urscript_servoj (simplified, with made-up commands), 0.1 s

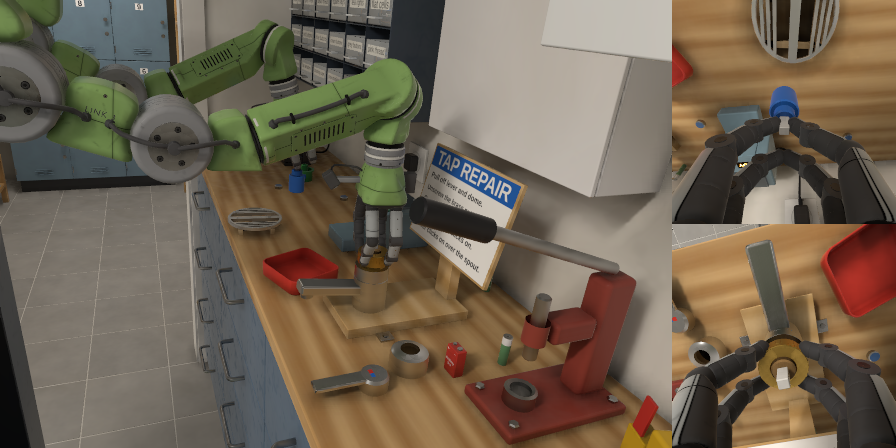R joints -11 16 42 49 128 137 50, 584 -96 117, 0 0 -100, 0 100 0, 27, tips 20 -21 145, 18 22 145, -18 20 145, -18 -21 145. L joints 12 -30 79 66 141 121 41, 508 277 159, 29 2 -96, -6 100 0, 4, tips 18 10 146, 18 -10 146, -18 -5 145, -18 5 145. Torso joints 846. Base. Camera 379 -820 477, 17 90 -39, 98 -16 6
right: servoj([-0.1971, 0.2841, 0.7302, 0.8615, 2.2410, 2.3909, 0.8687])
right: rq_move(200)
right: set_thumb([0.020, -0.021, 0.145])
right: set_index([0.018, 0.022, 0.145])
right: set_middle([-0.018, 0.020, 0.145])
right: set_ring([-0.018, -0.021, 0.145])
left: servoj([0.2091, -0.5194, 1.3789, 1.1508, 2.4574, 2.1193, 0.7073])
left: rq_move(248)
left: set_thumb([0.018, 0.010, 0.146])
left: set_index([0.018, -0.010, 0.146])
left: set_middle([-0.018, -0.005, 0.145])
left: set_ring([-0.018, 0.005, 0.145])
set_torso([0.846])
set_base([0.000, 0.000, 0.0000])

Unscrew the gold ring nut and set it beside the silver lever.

right: servoj([-0.1959, 0.2617, 0.8111, 0.7741, 2.2743, 2.3426, 0.4127])
right: rq_move(231)
right: set_thumb([0.018, 0.008, 0.131])
right: set_index([0.019, -0.020, 0.121])
right: set_middle([-0.017, -0.020, 0.122])
right: set_ring([-0.017, 0.020, 0.121])
left: servoj([0.2088, -0.4974, 1.3357, 1.1848, 2.4459, 2.1387, 0.6967])
left: rq_move(255)
left: set_thumb([0.018, -0.012, 0.135])
left: set_index([0.018, 0.022, 0.126])
left: set_middle([-0.018, 0.022, 0.128])
left: set_ring([-0.018, -0.022, 0.128])
set_torso([0.847])
set_base([0.000, 0.000, -0.0002])
